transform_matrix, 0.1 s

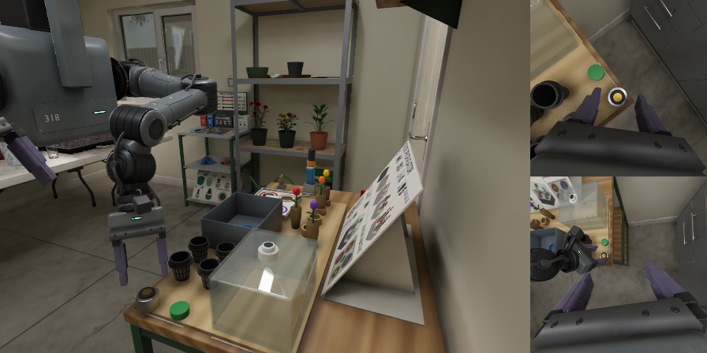R 383 -334 286, 44 21 -87, 16 -98 -15, 94. L 457 -202 82, 25 -28 -93, -74 -68 0, 61. Base. Camera 850 -554 436, -36 88 -32, 93 38 0
right matrix: 0.882 0.162 0.443 0.383 0.075 -0.975 0.208 -0.334 0.466 -0.150 -0.872 0.286; gripper: 0.094
left matrix: 0.628 -0.736 0.254 0.457 -0.681 -0.677 -0.278 -0.202 0.376 0.001 -0.926 0.082; gripper: 0.061
base: 0.000 0.000 0.000

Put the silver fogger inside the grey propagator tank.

left matrix: 0.628 -0.736 0.254 0.457 -0.681 -0.677 -0.278 -0.202 0.376 0.001 -0.926 0.077
